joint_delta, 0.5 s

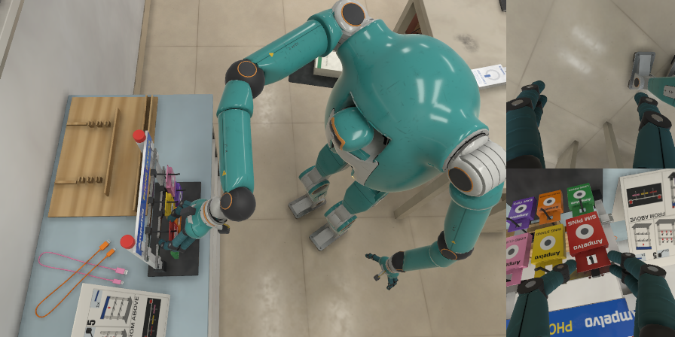R joints 103 21 -78 62 51 -88 12, 667 -33 1046, 63 -33 -71, 58 81 14, 46, tips 0 -29 145, 12 32 147, -12 36 147. L joints 4 30 -69 40 -153 11 -42, 30 364 351, 0 0 -100, 2 -100 0, 126, tips 0 75 145, 12 -74 147, -12 -74 147. Torso joints 480. Base. Camera 629 243 1916, -23 -33 -92, -85 53 3

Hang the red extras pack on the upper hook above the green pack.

R503498487471508525486496t500502500i500498499m500500499 L500501502502498501500500 B500500500
